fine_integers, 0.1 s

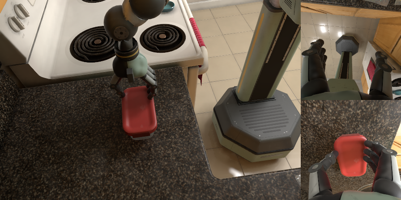R 352 -740 88, 1 0 -100, 1 100 0, 65, tips 0 -42 145, 23 41 147, 0 41 147, -23 40 146. L 482 -52 201, 0 0 -100, 0 -100 0, 126, tips 0 76 145, 23 -74 147, 0 -74 147, -23 -74 147. Camera 812 -702 615, -62 0 -78, 11 99 -9
35163,-74013,8802,136,31350,13,6537,0,-4218,14487,2303,4086,14676,0,4088,14679,-2303,4032,14647,48228,-5180,20150,-31385,17,42,12610,0,7573,14487,2303,-7404,14656,0,-7404,14656,-2303,-7404,14655

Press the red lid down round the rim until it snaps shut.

35121,-73945,7792,143,31382,10,6535,0,-4170,14505,2303,4080,14671,0,4050,14677,-2303,4125,14647,48290,-5151,20124,-31403,13,25,12610,0,7573,14487,2303,-7403,14656,0,-7404,14655,-2303,-7404,14655
